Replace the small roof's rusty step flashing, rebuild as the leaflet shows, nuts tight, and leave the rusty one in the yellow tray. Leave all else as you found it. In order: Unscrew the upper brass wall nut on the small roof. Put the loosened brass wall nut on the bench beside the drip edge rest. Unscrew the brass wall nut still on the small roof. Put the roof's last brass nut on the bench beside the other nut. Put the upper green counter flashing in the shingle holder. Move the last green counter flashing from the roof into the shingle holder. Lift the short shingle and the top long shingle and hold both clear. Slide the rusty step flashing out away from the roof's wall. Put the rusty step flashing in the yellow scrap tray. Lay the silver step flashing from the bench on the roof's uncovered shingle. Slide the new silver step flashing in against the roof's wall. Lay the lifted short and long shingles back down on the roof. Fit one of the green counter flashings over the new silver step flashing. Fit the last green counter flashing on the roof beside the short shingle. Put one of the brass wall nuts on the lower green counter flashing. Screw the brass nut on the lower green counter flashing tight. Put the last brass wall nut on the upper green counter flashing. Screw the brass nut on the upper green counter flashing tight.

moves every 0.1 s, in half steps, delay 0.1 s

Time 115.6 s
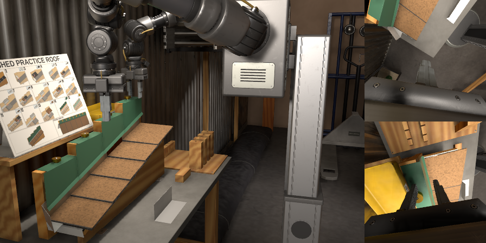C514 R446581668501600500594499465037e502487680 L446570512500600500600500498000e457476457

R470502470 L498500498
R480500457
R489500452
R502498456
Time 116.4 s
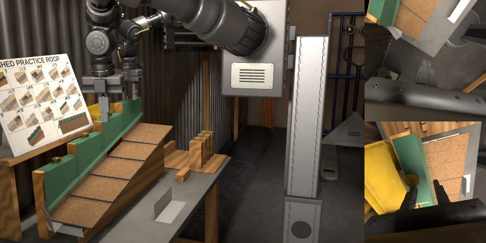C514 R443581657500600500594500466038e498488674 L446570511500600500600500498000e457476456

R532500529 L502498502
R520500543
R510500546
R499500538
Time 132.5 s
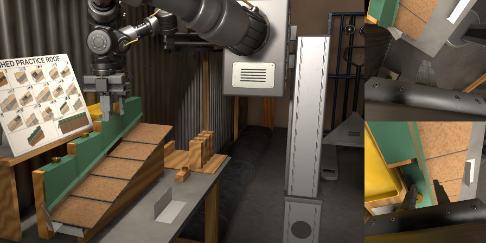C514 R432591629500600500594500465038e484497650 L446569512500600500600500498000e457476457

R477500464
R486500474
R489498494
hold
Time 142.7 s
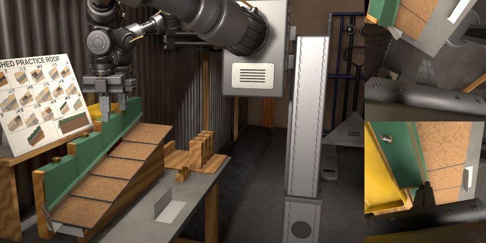C514 R438589639500600500594500466001e490495663 L446570512500600500600500498000e457476457

R500490500
R500480500
R500468500
R504456499
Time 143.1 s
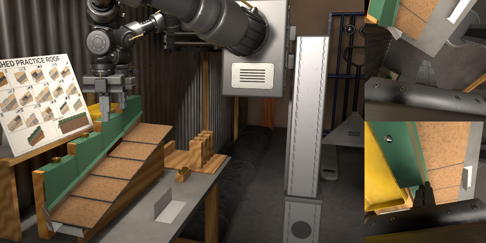C514 R438586639500600499594500466001e490494663 L446570512500600500600500498000e457476457

R519448493
R543448484
R579462471500498500500
R612480467500494498500 L502498500
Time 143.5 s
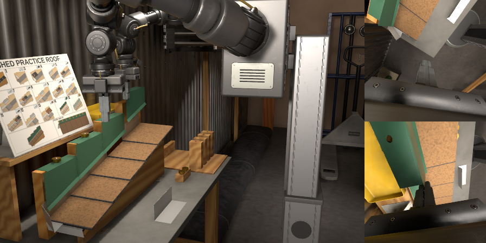C514 R444575637500600500594500466001e493487666 L446570512500600500600500498000e457476457

R627494490500484498500e546484561
R626502520500472500500e557486569
R620508551500460500500
R609514572500452498500
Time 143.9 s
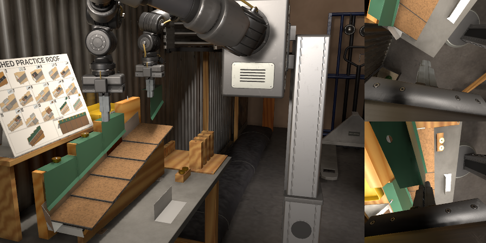C514 R470574636499600500598501481001e504483679 L446570511500600500600500498000e457476457

R605518584501448496500
R603520585500448498500
R602524581500448498500
R602530577502446498500e606528565
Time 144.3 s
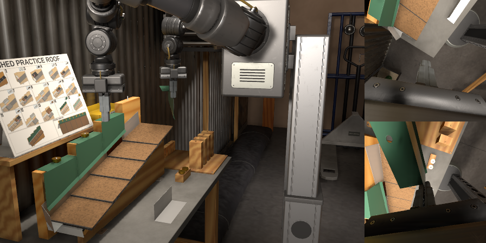C514 R493578654500600500598501520001e523486698 L446570512500600500600500498000e457476457

R603536575502446500500e619534561
R601540575500446500500e628544552
R601544575500444498500
R601548573502444498500
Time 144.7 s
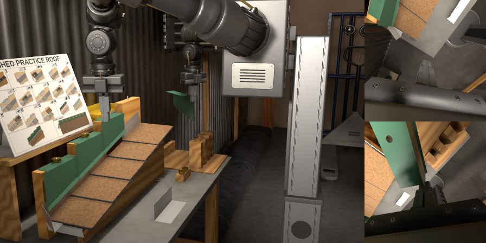C514 R515587671500600499582501557001e550494711 L446570512500600500600500498000e457476457

R601552569502444500500
R598554564502446500500
R589550557502450500500
R574542547502458500500
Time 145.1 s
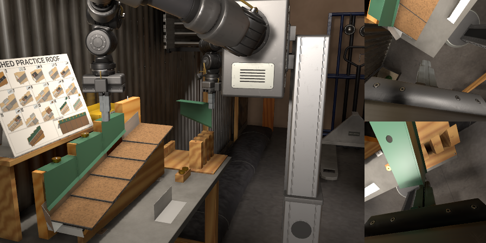C514 R537598685500600500552500585001e581507715 L446570512500600500600500498000e457476457

R550528533500470500500
R529516520500482500500
R511508510502490500500
R502502502
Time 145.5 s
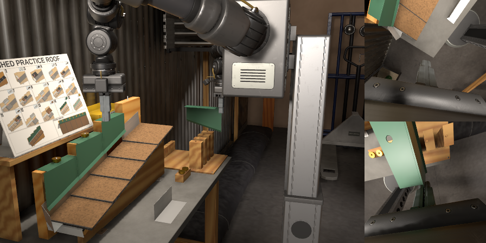C514 R547604692500600500534500594001e599513712 L446569512500600500600500498000e457476457

hold
hold
R500508500
R500524500
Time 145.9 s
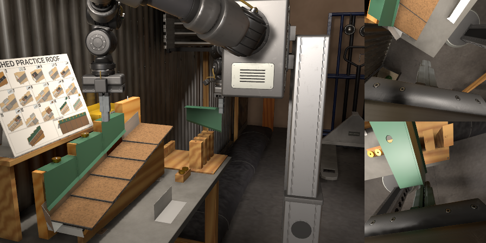C514 R547604692500600500533500594001e599513712 L446570512500600500600500498000e457476457

R500548500
R498568498
R496586497500502500500
R497594495e442522508 Le500498500
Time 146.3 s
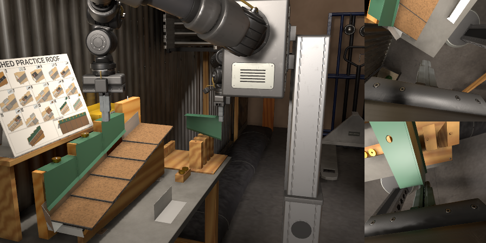C514 R547617692500600500534500594001e594513713 L446570512500600500600500498000e457476457

R497590494e451536503
R499590490e451542501
R501570492
R498544498
